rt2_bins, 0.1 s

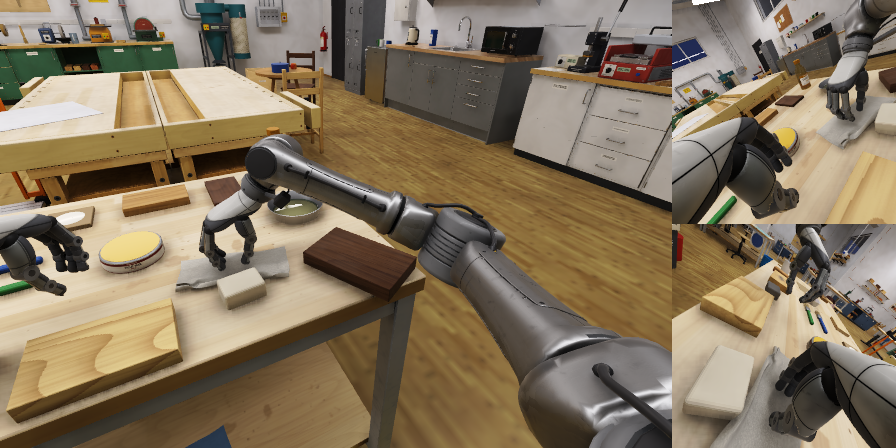R 717 -110 25, 0 1 -100, 25 97 1, 29, tips 15 28 134, 25 73 136, 7 73 135, -11 73 131. L 697 141 97, 5 -22 -97, -88 44 -15, 30, tips 15 -27 134, 25 -73 135, 7 -74 135, -11 -74 131. Camera 136 -41 448, 75 -39 -52, -46 -89 0

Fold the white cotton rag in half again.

0 128 128 125 128 128 128 182 128 128 128 128 128 128 128 128 128 128 128 128 128 128 128 128 128 128 181 128 128 128 128 128 128 128 128 128 128 128 128
